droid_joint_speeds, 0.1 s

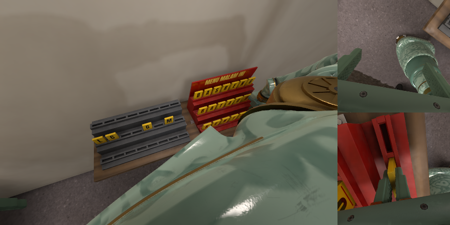R joints 79 97 -139 74 -68 37 -122, 120 -683 858, 0 0 -100, -94 34 0, 8. L joints 112 79 -120 134 113 -95 84, 312 329 1069, 0 0 -100, 0 -100 0, 110. Torso joints 438. Base. Head -38 56. Camera 92 -44 1463, 44 -34 -83, -61 -79 0

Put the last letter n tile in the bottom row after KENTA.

[-0.01, 0.01, 0.01, 0.01, -0.02, 0.00, 0.02, 0.79, 0.00, 0.01, 0.00, 0.00, 0.00, 0.00, -0.01, 0.00, 0.000, 0.000, 0.000, 0.00, 0.00, 0.00]
